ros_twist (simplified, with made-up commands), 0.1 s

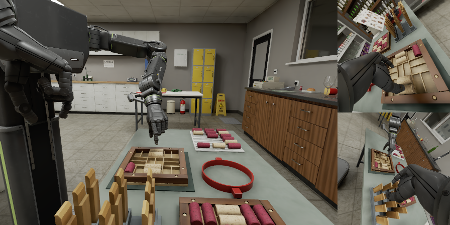R 452 -300 242, 0 1 -100, 34 94 1, 15, tips 12 20 104, 13 60 105, 5 36 62, -9 34 55, -18 32 50. L 471 38 89, -1 -1 -100, -64 77 0, 36, tips 13 -6 105, 12 -72 106, 6 -37 62, -8 -34 55, -18 -33 50. Base. Camera 709 -477 301, -33 92 -21, 94 34 2

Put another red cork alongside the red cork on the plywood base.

right_twist: {linear: {x: 0.000, y: 0.000, z: 0.000}, angular: {x: 0.00, y: 0.00, z: 0.00}}
right_gripper: {position: 0.015}
right_thumb: {thumb_x: 0.000, thumb_y: 0.000, thumb_z: 0.000}
right_index: {index_x: 0.000, index_y: 0.000, index_z: 0.000}
right_middle: {middle_x: 0.000, middle_y: 0.000, middle_z: 0.000}
right_ring: {ring_x: 0.000, ring_y: 0.000, ring_z: 0.000}
right_little: {little_x: 0.000, little_y: 0.000, little_z: 0.000}
left_twist: {linear: {x: 0.051, y: 0.206, z: 0.001}, angular: {x: -0.01, y: 0.00, z: 0.67}}
left_gripper: {position: 0.036}
left_thumb: {thumb_x: 0.000, thumb_y: 0.000, thumb_z: 0.000}
left_index: {index_x: 0.000, index_y: 0.000, index_z: 0.000}
left_middle: {middle_x: 0.000, middle_y: 0.000, middle_z: 0.000}
left_ring: {ring_x: 0.000, ring_y: 0.000, ring_z: 0.000}
left_little: {little_x: 0.000, little_y: 0.000, little_z: 0.000}
cmd_vel: {linear: {x: 0.000, y: 0.000}, angular: {z: 0.00}}
